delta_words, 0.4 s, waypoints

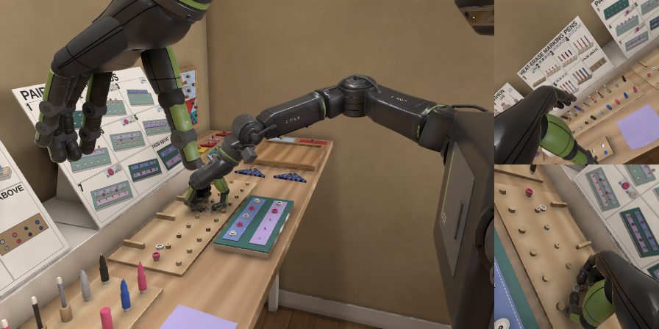R -97 430 839, 0 100 0, -98 0 -22, 9, tips 18 30 107, 18 64 108, 7 43 74, -10 40 66, -21 39 59. L -105 108 335, 0 100 0, 94 0 -33, 96, tips 15 12 123, 21 -106 124, 4 -106 125, -13 -107 122, -28 -104 102. Base. Camera 435, 0 34 94, 100 0 0

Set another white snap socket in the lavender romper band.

R down 2 tipaway 0 close 7t500505500i501496501m500500500r500500500l500500500 L right 0 tipaway 0 B500500500
